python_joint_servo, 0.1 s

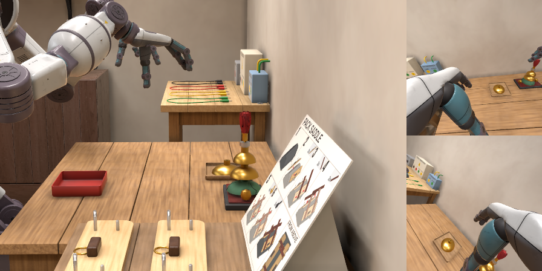R joints 32 64 -3 138 39 -68 42, 609 -314 356, 34 4 -94, 94 10 34, 119, tips 21 -14 152, 34 129 154, 9 130 154. L joints 61 27 -30 135 39 -100 62, 591 19 364, -1 -41 -91, -100 6 -1, 85, tips 21 14 152, 22 -130 153, 8 -54 93. Torso joints 466. Base. Camera 111 -2197 590, 30 93 -22, 95 -31 0
right.servo_j([0.562, 1.119, -0.055, 2.417, 0.686, -1.192, 0.727])
right.gripper.move(0.119)
right.move_thumb(0.021, -0.014, 0.152)
right.move_index(0.034, 0.129, 0.154)
right.move_middle(0.009, 0.130, 0.154)
left.servo_j([1.066, 0.471, -0.519, 2.349, 0.688, -1.752, 1.079])
left.gripper.move(0.085)
left.move_thumb(0.021, 0.014, 0.152)
left.move_index(0.022, -0.130, 0.153)
left.move_middle(0.008, -0.054, 0.093)
torso.move(0.466)
base.move(0.000, 0.000, 0.000)

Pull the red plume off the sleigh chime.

right.servo_j([0.559, 1.120, -0.052, 2.417, 0.687, -1.191, 0.727])
right.move_index(0.033, 0.130, 0.154)
left.servo_j([1.066, 0.471, -0.520, 2.350, 0.687, -1.753, 1.080])
left.gripper.move(0.086)
left.move_thumb(0.021, 0.013, 0.152)
left.move_index(0.022, -0.129, 0.153)
left.move_middle(0.009, -0.054, 0.094)
base.move(0.003, -0.030, -0.032)
